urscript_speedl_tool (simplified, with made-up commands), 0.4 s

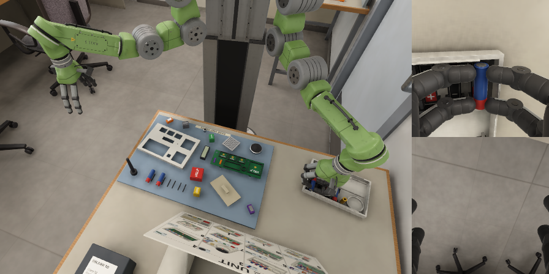R -469 632 671, 0 100 0, -8 0 -100, 126, tips 18 -74 147, 18 74 147, -18 74 147, -18 -74 147. L 362 760 366, -19 98 9, -86 -21 46, 8, tips 18 12 131, 18 -12 131, -18 -12 131, -18 12 131. Base. Camera 1579, 0 80 60, 100 0 0

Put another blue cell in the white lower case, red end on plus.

right: speedl(in_tool([0.000, 0.000, 0.000, 0.00, 0.00, 0.00]), a=5)
right: rq_move(0)
right: set_thumb([0.000, 0.000, 0.000])
right: set_index([0.000, 0.000, 0.000])
right: set_middle([0.000, 0.000, 0.000])
right: set_ring([0.000, 0.000, 0.000])
left: speedl(in_tool([0.002, -0.003, 0.012, 0.00, 0.00, 0.00]), a=5)
left: rq_move(255)
left: set_thumb([0.000, 0.003, 0.003])
left: set_index([0.000, -0.007, 0.002])
left: set_middle([0.000, -0.005, 0.003])
left: set_ring([0.000, 0.005, 0.002])
set_base([0.000, 0.000, 0.000])
